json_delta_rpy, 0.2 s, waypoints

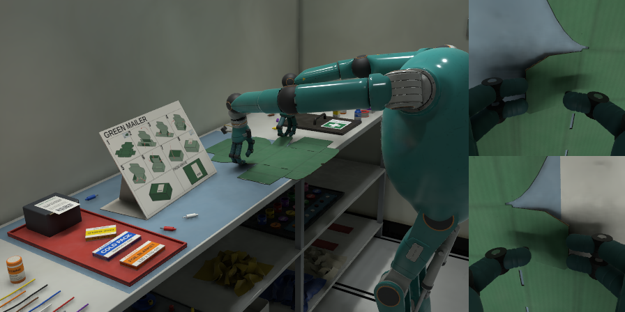R 624 -145 30, 2 17 -98, -1 -98 -17, 33, tips 0 -24 130, 12 26 132, -12 27 133. L 625 169 30, 1 -18 -98, 1 -98 18, 33, tips 0 24 129, 12 -26 132, -12 -26 133. Base. Camera -391 1674 709, 54 -77 -34, -82 -56 -4

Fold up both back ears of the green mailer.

{"right": {"position": {"x": -1.3, "y": 18.4, "z": 19.0}, "rotation": {"roll": 0.5, "pitch": 0.3, "yaw": 0.1}, "grip": 0.20, "thumb": {"thumb_x": 0.0, "thumb_y": 3.0, "thumb_z": -2.0}, "index": {"index_x": 0.0, "index_y": -6.0, "index_z": -3.0}, "middle": {"middle_x": 0.0, "middle_y": -7.0, "middle_z": -4.0}}, "left": {"position": {"x": -1.6, "y": -18.6, "z": 20.0}, "rotation": {"roll": -0.5, "pitch": 0.3, "yaw": -0.1}, "grip": 0.20, "thumb": {"thumb_x": 0.0, "thumb_y": -3.0, "thumb_z": -1.0}, "index": {"index_x": 0.0, "index_y": 6.0, "index_z": -3.0}, "middle": {"middle_x": 0.0, "middle_y": 6.0, "middle_z": -3.0}}}
